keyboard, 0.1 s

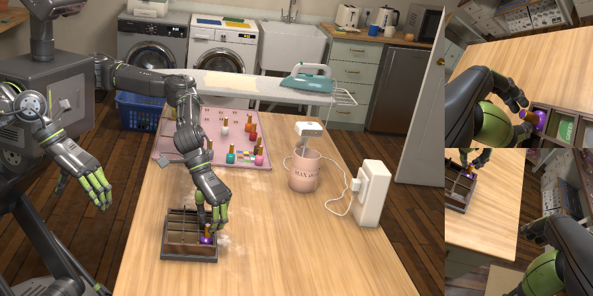R -249 569 930, 1 100 0, 97 0 -24, 96, tips 15 -12 123, 21 106 124, 4 106 125, -13 107 122, -28 104 102. L 39 692 1049, 4 100 -2, -71 5 70, 19, tips 15 -30 124, 24 -64 126, 6 -64 125, -10 -40 61, -21 -39 55. Base. Camera 1626, 4 41 91, 99 -11 0

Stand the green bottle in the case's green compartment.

L> d1 r10 w4 q1 little 0 0 1
